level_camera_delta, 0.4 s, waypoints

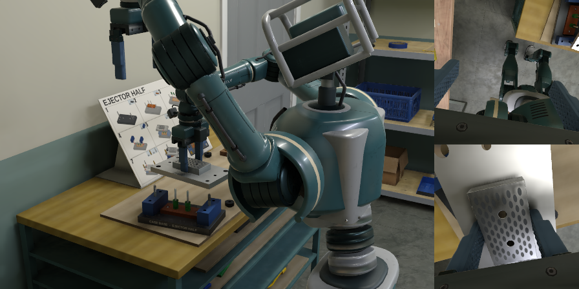R -74 558 1396, 0 100 0, 59 -1 80, 54. L -157 217 1071, 0 100 0, 51 0 86, 110. Base. Camera 713, 0 34 94, 100 0 0

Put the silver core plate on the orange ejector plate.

R474508446500469500480 L501500499500500500500 B500500500
